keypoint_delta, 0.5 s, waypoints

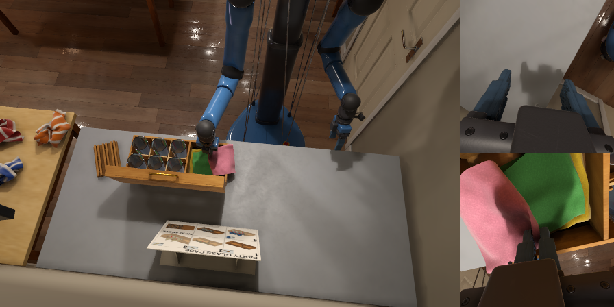R -99 1323 570, 1 100 0, -98 1 20, 10. L 488 1292 604, -4 93 -38, -8 37 92, 70. Base. Camera 2255, 0 92 39, 100 0 0

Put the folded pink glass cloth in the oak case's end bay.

R470513499494499497505499501 L500500500 B500500500
